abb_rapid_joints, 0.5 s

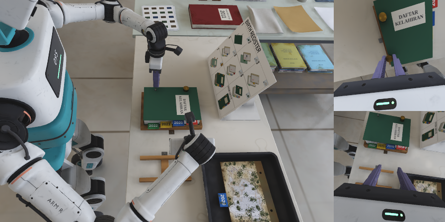R joints 54 46 -46 93 -92 85 -46, 509 -179 923, 7 50 -87, 99 -14 0, 60. L joints 67 35 -68 101 -107 102 46, 459 157 895, 0 0 -100, -25 -97 0, 25. Torso joints 371. Base. Camera 346 -534 1656, 14 56 -81, 98 -18 5
T_ROB_R: MoveAbsJ [53.8,45.9,-46.0,92.8,-92.4,85.5,-45.8], vmax, fine, tool0;
T_ROB_R: g_MoveTo 59.6;
T_ROB_L: MoveAbsJ [67.2,35.0,-67.7,100.8,-107.1,101.7,46.1], vmax, fine, tool0;
T_ROB_L: g_MoveTo 24.9;
Set_torso [370.6];
Set_base [0.0,0.0,0.0];

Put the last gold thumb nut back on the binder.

T_ROB_R: MoveAbsJ [53.8,45.9,-46.0,92.9,-92.4,85.4,-45.9], vmax, fine, tool0;
T_ROB_L: MoveAbsJ [66.0,33.4,-68.1,101.6,-108.5,101.4,66.7], vmax, fine, tool0;
T_ROB_L: g_MoveTo 19.0;
